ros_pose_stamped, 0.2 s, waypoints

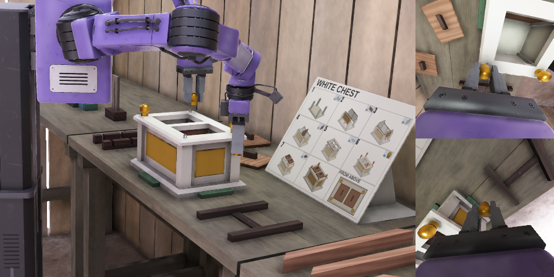R 436 -150 966, 1 0 -100, -20 -98 0, 26. L 363 202 1014, 0 0 -100, -94 -35 0, 26. Base. Camera 143 -1756 1417, 13 96 -26, 99 -12 5
right_pose: {position: {x: 0.4362, y: -0.1496, z: 0.9662}, orientation: {x: -0.995, y: 0.099, z: -0.004, w: 0.000}}
right_gripper: {position: 0.0264}
left_pose: {position: {x: 0.3627, y: 0.2024, z: 1.0140}, orientation: {x: -0.821, y: 0.571, z: -0.001, w: 0.002}}
left_gripper: {position: 0.0264}
base: {forward: 0.0000, left: 0.0000, turn_left: 0.000}

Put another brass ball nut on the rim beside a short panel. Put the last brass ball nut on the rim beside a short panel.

right_pose: {position: {x: 0.4034, y: -0.1359, z: 0.9891}, orientation: {x: -0.982, y: -0.188, z: 0.001, w: 0.002}}
right_gripper: {position: 0.0166}
left_pose: {position: {x: 0.3547, y: 0.2013, z: 1.0075}, orientation: {x: -0.835, y: 0.550, z: 0.001, w: 0.001}}
left_gripper: {position: 0.0166}
base: {forward: -0.0001, left: 0.0000, turn_left: 0.000}
